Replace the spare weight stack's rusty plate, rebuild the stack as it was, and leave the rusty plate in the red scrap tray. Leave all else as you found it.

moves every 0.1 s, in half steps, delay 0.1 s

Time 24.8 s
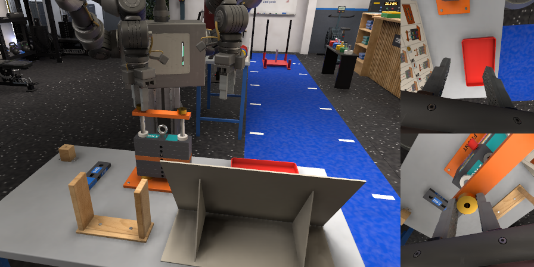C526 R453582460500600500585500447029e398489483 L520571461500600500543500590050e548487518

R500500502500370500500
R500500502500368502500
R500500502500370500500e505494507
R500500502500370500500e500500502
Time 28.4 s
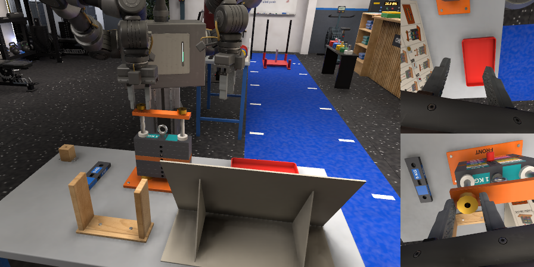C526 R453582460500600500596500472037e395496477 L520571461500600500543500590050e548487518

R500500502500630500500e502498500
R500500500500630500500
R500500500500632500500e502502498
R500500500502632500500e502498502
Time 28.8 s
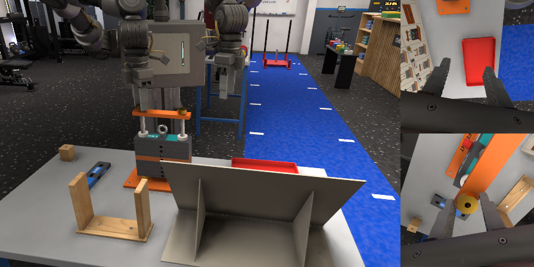C526 R453582460500600500537500407037e395497477 L520571461500600500543500590050e548487518

R500498500500628500500
R500498500500630500500e500500500
R500500502500612500488e502496504
R500500500500530500500
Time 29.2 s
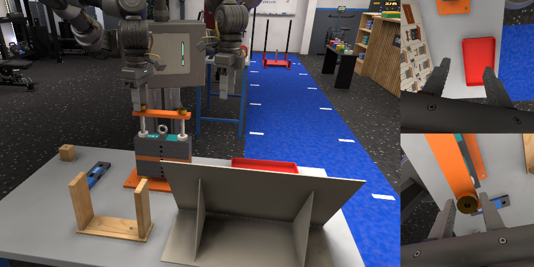C526 R453582460500600500454500411035e395496477 L520571461500600500543500590050e548487518

R500500500500438500500e505484511
R500500500500382500500
R500500500500370500500e508478515
R500500502500370500495
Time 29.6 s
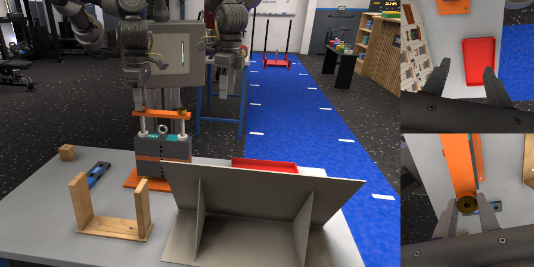C526 R453582460500600500511500401029e396493480 L520571461500600500543500590050e548487518

R500500502500368500500
R500500502500368500500e510478517
R500500502500368500500
R500500502500370500500
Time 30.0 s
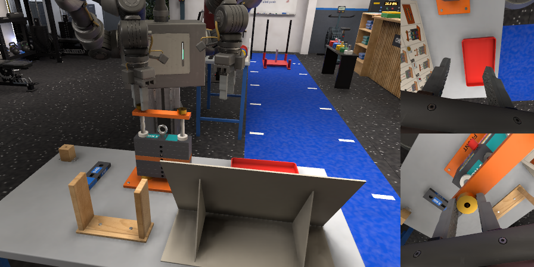C526 R453582460500600500585500448029e398489483 L520571461500600500543500590050e548487518

R500500502500372500500e512480517
R500500502500372500500e511486513
R500500502500370500500e505494507
R500500502500370500500
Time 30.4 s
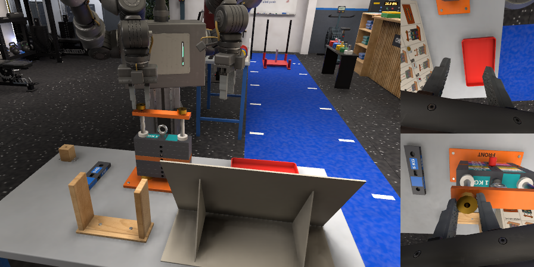C526 R453581460500600500594500534029e399486485 L520571461500600500543500590050e548487518

R500500502500370500500e500500500
R498500502500370500500
R498500502500370500500e496504496
R498500502500370500500
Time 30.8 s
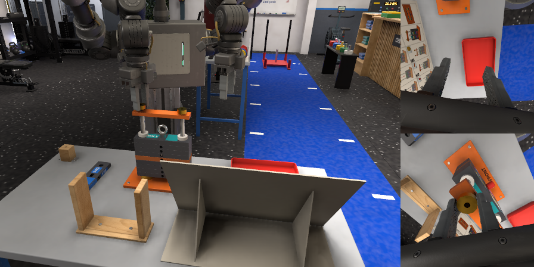C526 R453581460500600500532500595029e400486486 L520571461500600500543500590050e548487518

R498500502500370500500e496504496
R498500502500372500500
R498500502500372500500e498502498
R498500500500368500500
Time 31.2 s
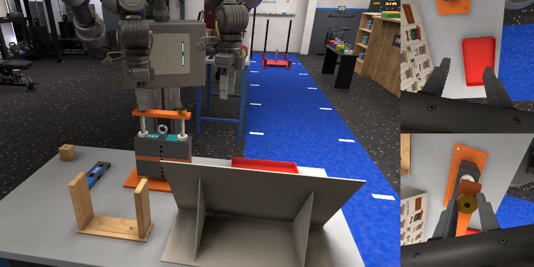C526 R453581460500600500446500584029e400486486 L520571461500600500543500590050e548487518

R498500500500370500500
R500498500500370500500
R500494500500380500500
R500494500500420500500
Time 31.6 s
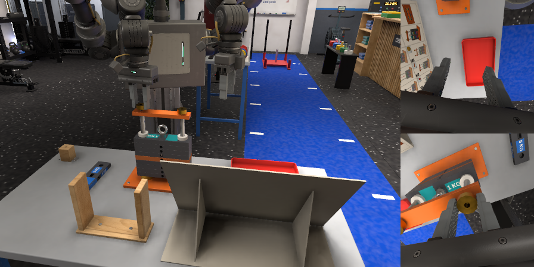C526 R453581460500600500401500511029e401483488 L520571461500600500543500590050e548487518

hold
hold
hold
R498460502500504500500
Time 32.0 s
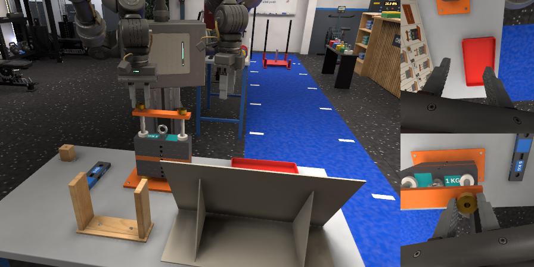C526 R453581460500600500400500496029e402482489 L520571461500600500543500590050e548487518

R491428509500514500500 L494500499500504500500
R468434533498546500500 L462500496500520500500
R441472556500578500500 L424502491500540500500
R424516564500598500500 L391504484500556498500
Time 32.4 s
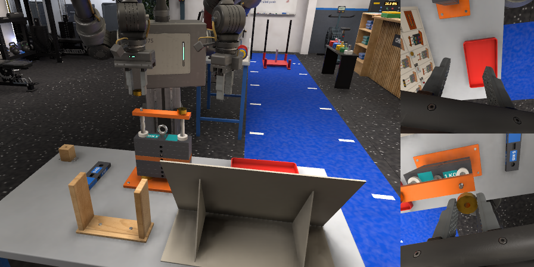C526 R448570466500600499403500525029e393477494 L514571460500600500555500584050e543486516

R421546559500604500500 L378506478500562498500
R429564544502606500500e434528480 L386506479500560500500
R439564527502606498500e446532478 L408506481500550502500
R451562505500606500500e450552462 L437504489500536502500
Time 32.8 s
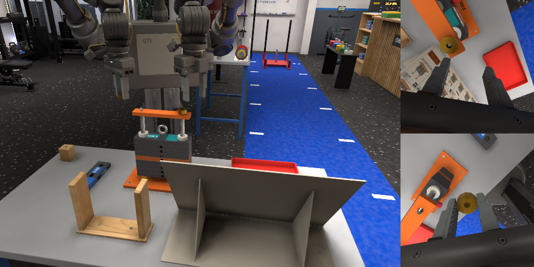C526 R433581475500600500444500583029e379482491 L491572456500600500583500556050e524488512

R460560483500606500500e459562455 L460502494500524500500
R467562454500606500500e471566452 L480500498500512500500
R472562430500606500500e480574449 L492500497
R477572415500604500500
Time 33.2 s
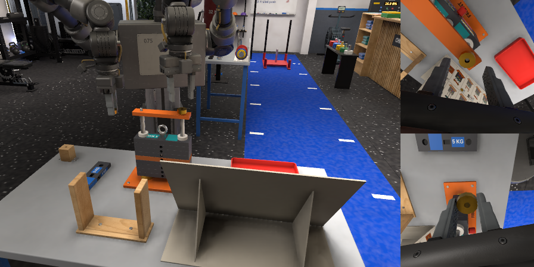C526 R426594467500600500515500599029e372496481 L485572455500600500589499546050e519488511

R484582410500598500500
R487602420498584502500e504604444
R491618439498562502500
R494630465498536500500
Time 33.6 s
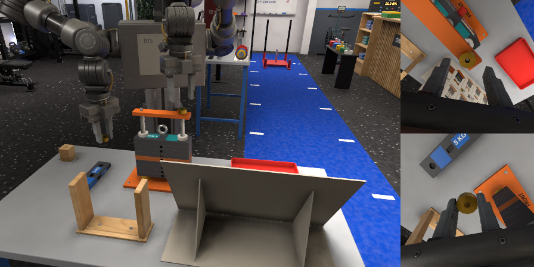C526 R423614451499600501567500574029e372515470 L486573455500600500589500546050e519488511

R498632482498516500500
R500628496498506500500
R504612500e510596479
R504584500
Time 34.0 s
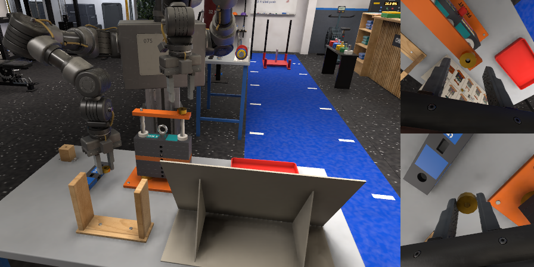C526 R422639449499600500573500568029e375534465 L485573455500600500589500547050e519488511

R502558500
R502536500
R500526502
R502512500
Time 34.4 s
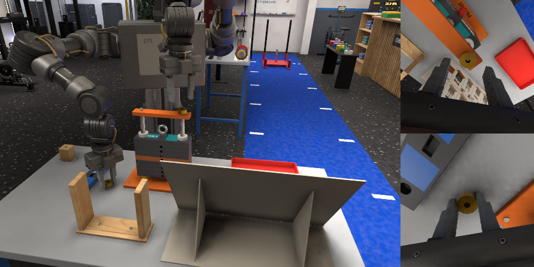C526 R422648449500600500573500569029e375542463 L485573455500600500589500547050e519488511

hold
hold
hold
R500502500500500500514 L502520498500490500500
L502536498500480500500
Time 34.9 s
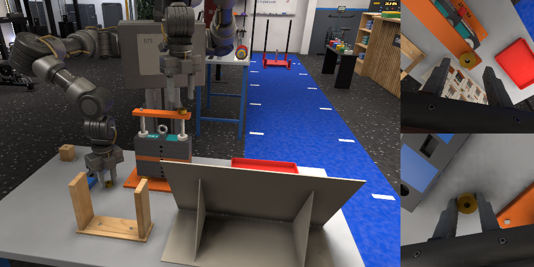C526 R422648449500600500573500569029e376542463 L485573455500600500589500547050e519488511

R500500500 L502542498500482500500
R502490500 L500532498500490500500
R500458500 L500524500
R496428504500506500527 L500516502
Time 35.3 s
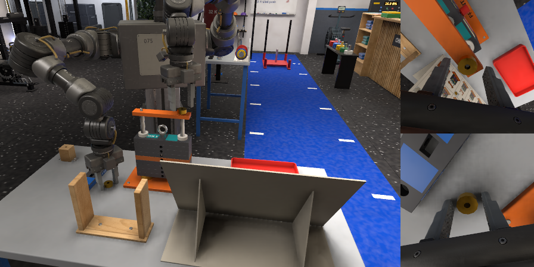C526 R423647449499600500573500569043e375541464 L486580454500600501583499556050e520493508

R481414512500530500500 L500510502
R461424524500560500500 L500504502500500502460
R444458532500584500500e431478524 L500504500500500500460
R438498533502592500500e437504521 L500502500498500500460
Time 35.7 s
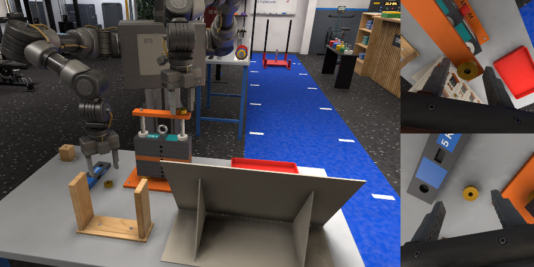C526 R417632452500600499589500546070e365532468 L486582455500600500583500556050e521494507

R442520532502584500500e446516518
R453520527500572500500 L500500500500500500464
R467514520500554500500
R479508512500536500500
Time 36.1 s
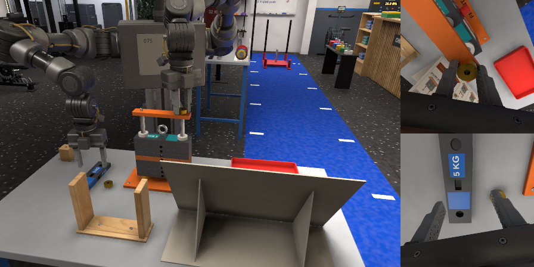C526 R408634457500600500600500497070e356535470 L486583455500600500583500556029e521494507

R489506507500518500500
hold
R500500500
hold
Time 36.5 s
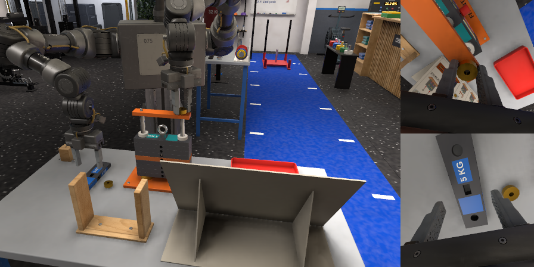C526 R405635459500600500598500481070e353536472 L486583455500600500583500556029e521494507

hold
R500500500
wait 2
R500526500 L500500500500450500500
R500548498 L500500500500402500500
R500554500 L500500500500376500500
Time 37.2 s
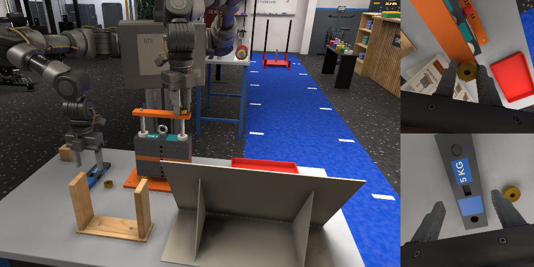C526 R405640459500600500598500481070e354540471 L486583455500600500561500579029e522496506

R500540498 L500500500500374502500
R502530502 L500500500500370502500
R500520500 L500500500500370500500
R500512502 L500500500500372500500e507514493
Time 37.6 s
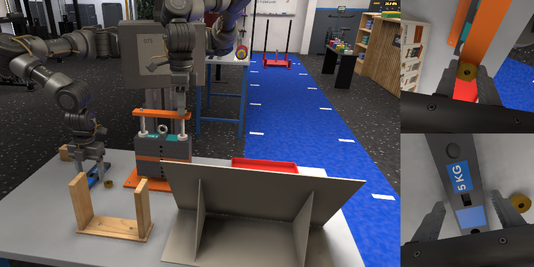C526 R405647459500600500598500481070e355544470 L486583455500600500478500597029e525501503

R500506500500500500460 L500500500500374500500e504502500
R500504500500500500460 L500500500498372500500e502496502
R500502500500500500460 L500500500498372500500e504500500
R500500500500500500460 L500500502500372500500e502500500
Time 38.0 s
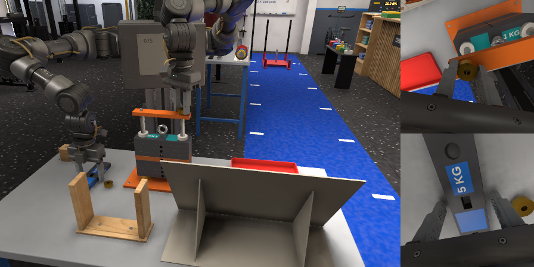C526 R405648459500600500598500481053e355545470 L486583455500600500410500544029e525501502

R500500502500500500460 L500500502500374500500e500498502
R500500502500500500490 L500500502500374500500e500500500
R500500502500500500490 L500500502500372500500e500500500
R500500502500500500490 L500500502500370500500e498498502
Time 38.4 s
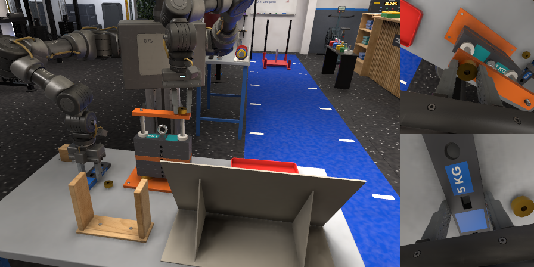C526 R405648459500600500598500481050e355545470 L486583455500600500408500460029e526501502

L500500502500370500500e498496502
L500500502500372500500e500500500
L500500502500372500500e500502498
L498500500500372500500e498500500
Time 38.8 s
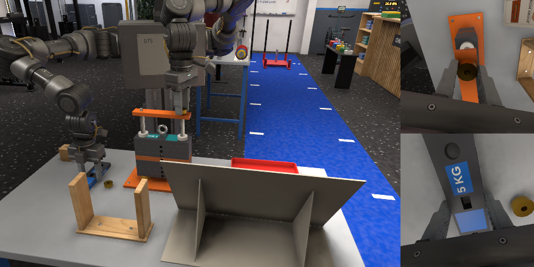C526 R405648459500600500598500481050e355545470 L486583455500600500464500407029e526501503

L498500500500372500500e498500500
L498500500500374500500e500502498
L498500500500372500500e500500500
L498500500500372500500e500500500
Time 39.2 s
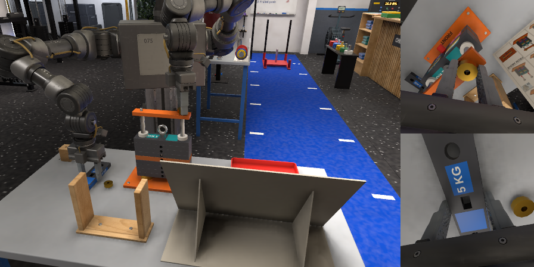C526 R405648459500600500598500481050e355545470 L486582455500600500558500418029e526501503

L498500500500370500500e500504498
L498500500500372500500e502508496
L500500500500380500500e502506498
R500500500 L500500500500420500500
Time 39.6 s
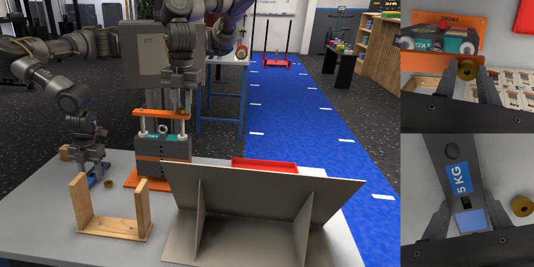C526 R405648459500600500598500481050e355545470 L486582455500600500598500482029e526501502

L500500500500466500500
hold
hold
R500476500500498500500 L500500500500550500510
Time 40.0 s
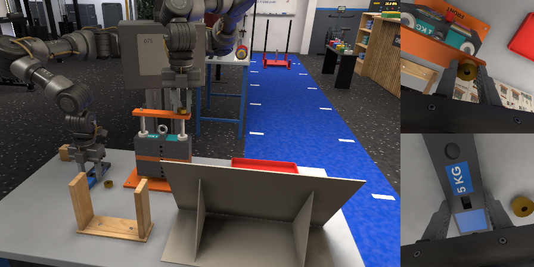C526 R405648459500600500598500481050e355545470 L486582455500600500600500507029e526502502

R504450504500494500500 L500500500500600500509
R514420516500478500500e499440506 L500500500500628500500e486472517
R524404537500456500500e505430507 L500500500500632500500
R535422560500428500500e520444500 L502498502500630500500
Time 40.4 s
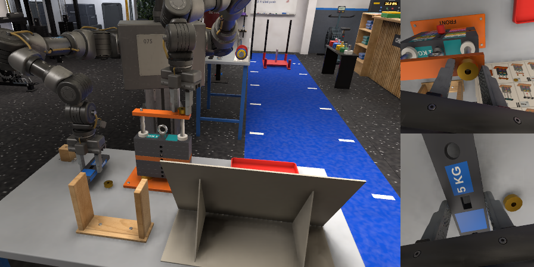C526 R406636462500600500600500496050e355536471 L485583454500600500577500436038e524498505

R544454577500408500500e533468492 L502498504500630500500
R547484584502400500500e548486483 L502498502500630500500
R549492584502398500500e561492479 L502500500500630500500e490482513
R547494582502400500500e571494478 L502500500500630500500e499492506
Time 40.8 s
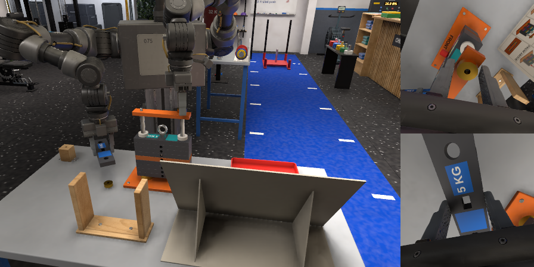C526 R415631478500600500581500559050e364532468 L486582455500600500497500400038e520493508

R547492582500402500500e579496477 L502500502500630502500e504500500
R542492575500412500500e579498481 L502498502500630502500e504502498
R535492564500428500500e572498486 L502498502500628500500e500498502
R525494545502448500500e555498490 L500500502498628500500e498498502
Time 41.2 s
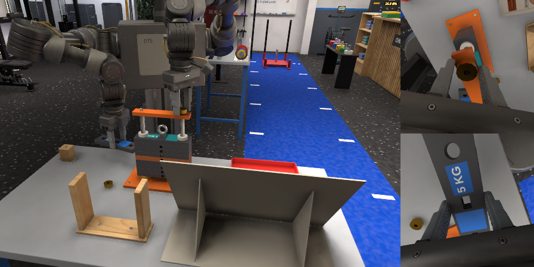C526 R424630493500600499531501595050e379532464 L486582455500600500420500440038e520493508

R515494530502464500500e539498494 L498500502498630500500e500500500
R506494515500482500500e520496498 L498500500500632500500e502502498
Re508496499 L500500502500630500500e500502498
Re502496500 L500500502500630500500e500502500
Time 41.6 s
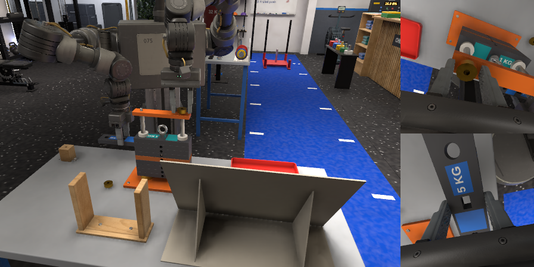C526 R426631497500600500515500599050e385533463 L486583455500600500403500525038e520493508

Re500494502 L502498502500630500500e500498502
L500498502500630500500e498498502
L500500502500630500500e500500500
L500500502500630500500e502502498
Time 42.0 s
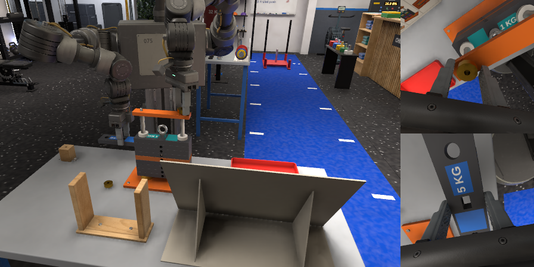C526 R426630497500600500515500599050e384533463 L485583455500600500460500592038e520492508

L502500500500630500500e502502498
L502498500500630500500e500498502
L502500502500612500483e500500502
L500498502500530500500
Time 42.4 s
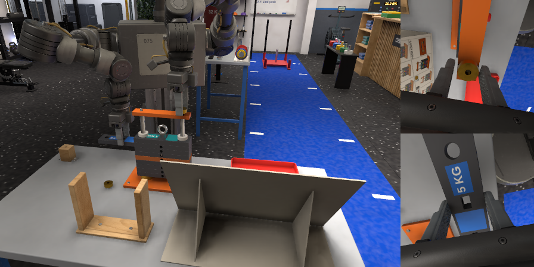C526 R426631496500600500515500599050e384533463 L486583455500600500544500590035e520492508

L500498502500438500500
L500498500500384500500
L500498500500368500500
L500498500500368500500
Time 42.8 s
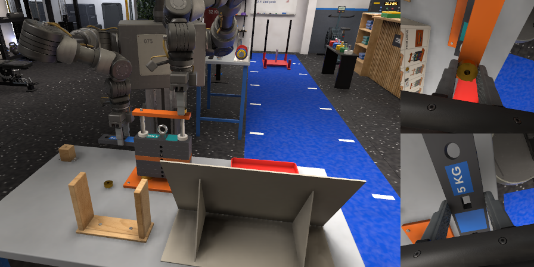C526 R426630496500600500515500599050e384533463 L486583455500600500487500599029e523496505

L500498500498366500500
L500498500498370500500
L500498500498370500500e509514491
L500498500498370500500e502500498
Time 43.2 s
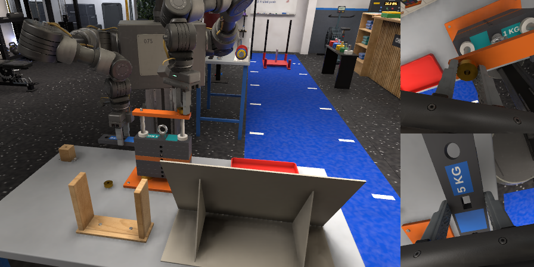C526 R426630496500600500515500599050e384533463 L486583455500600500419500559029e525501503

L500498500498370500500e500496502
L500498500498370500500e500500502
L500498500500370500500e500500502
L500498500500370500500e500498502
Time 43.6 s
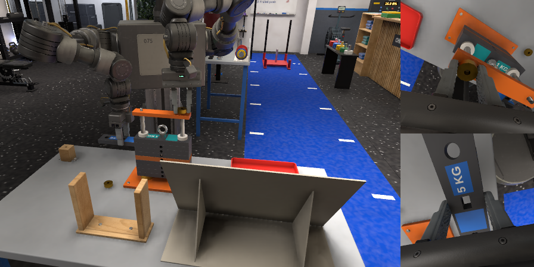C526 R426631497500600500515500599050e384533463 L486583455500600500403500474029e525501503

L500498500500370500500e500498500
L500498500500370500500e500500498
L500498500500368500500e500500500
L500498500500370500500e498496504
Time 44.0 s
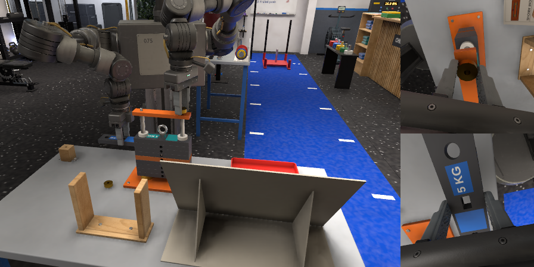C526 R426630497500600500515500599050e384533463 L486582455500600500461500408029e526501503

L500498500500372500500e498498502
L500498500500372500500e498500500
L500498500500370500500e498500500
L500498500500370500500e498500500
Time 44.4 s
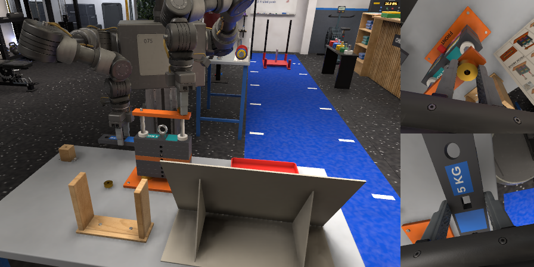C526 R426630497500600500515500599050e384533463 L486582455500600500548500412029e526501503

L500498500500372500500e500502498
L500498500500372500500e500506496
L500498500500380500500e500504496
L500498500500418500500
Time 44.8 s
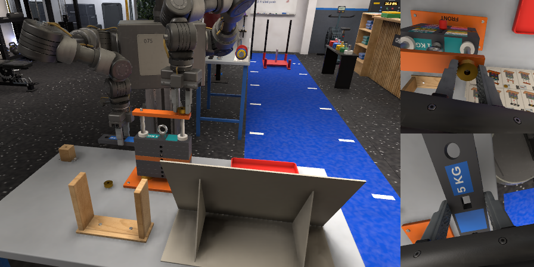C526 R426630497500600500515500599050e384533463 L486582455500600500600500492029e526502502

hold
hold
L500498500500500500500
hold
L500498500500528500510
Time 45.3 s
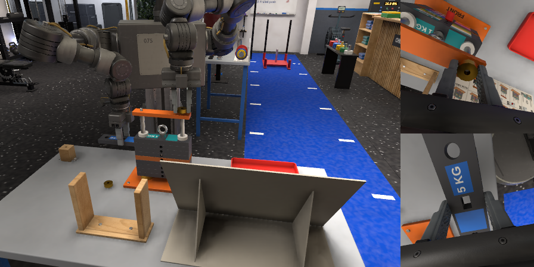C526 R426631497500600500515500599050e384533463 L486582455500600500600500507029e526502502

L500498500500576500508
L500498500500614500500e486474517
L500498500500628500500
L500498502500632500500
